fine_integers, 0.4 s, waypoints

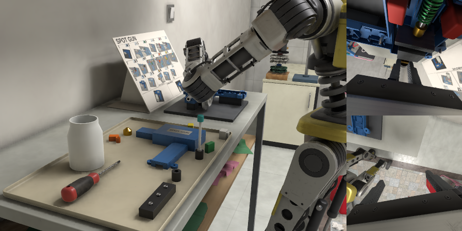R 330 -309 221, 0 0 -100, 71 -71 0, 110. L 507 -60 88, 24 -66 -71, 94 33 0, 19. Base. Camera -328 1050 391, 64 -70 -31, -74 -68 1
33012,-30929,22087,29027,11979,-4,11000,50713,-6009,8781,14085,19947,-5780,1907,0,0,0

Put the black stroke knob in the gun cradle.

33016,-30932,22094,29026,11980,1,11000,50710,-5910,8536,14076,19938,-5784,1314,1,-2,-3
